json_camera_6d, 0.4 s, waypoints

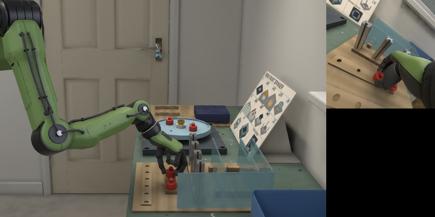R 24 198 1446, -1 96 27, 100 3 -5, 26, tips 15 27 124, 23 68 125, 6 68 125, -10 42 58. Base. Camera 627, 1 -96 -27
{"arm": {"position": [0.024, 0.198, 1.446], "rotation": [0.057, -0.265, 0.963, 0.998, 0.026, -0.052], "gripper": 0.026, "thumb": [0.015, 0.027, 0.124], "index": [0.023, 0.068, 0.125], "middle": [0.006, 0.068, 0.125], "ring": [-0.010, 0.042, 0.058]}, "base": [0.000, 0.000, 0.000]}

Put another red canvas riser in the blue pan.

{"arm": {"position": [0.025, 0.137, 1.458], "rotation": [0.036, -0.265, 0.963, 0.999, 0.021, -0.032], "gripper": 0.011, "thumb": [0.015, 0.034, 0.123], "index": [0.023, 0.064, 0.124], "middle": [0.006, 0.064, 0.123], "ring": [-0.010, 0.043, 0.057]}, "base": [0.000, 0.000, 0.000]}
